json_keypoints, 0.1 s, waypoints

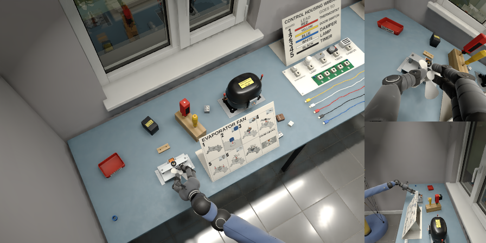R 370 -775 149, 43 -68 -60, -63 -70 34, 10, tips 0 -7 174, 15 24 178, -15 26 179. Base. Camera 272 -321 1642, 6 -44 -89, -100 -4 -4
{"arm": {"points": [318.9, -693.3, 221.0, 379.6, -764.1, 144.0, 360.6, -785.3, 154.5], "thumb": [0.0, -7.5, 173.8], "index": [15.2, 24.2, 178.1], "middle": [-15.2, 26.5, 179.5]}, "base": [0.0, 0.0, 0.000]}

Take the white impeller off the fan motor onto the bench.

{"arm": {"points": [305.6, -666.4, 155.7, 362.3, -740.7, 79.7, 350.0, -754.7, 86.9], "thumb": [0.0, 8.6, 165.0], "index": [15.2, 24.1, 178.6], "middle": [-15.2, 4.1, 171.6]}, "base": [0.3, 0.5, 0.000]}
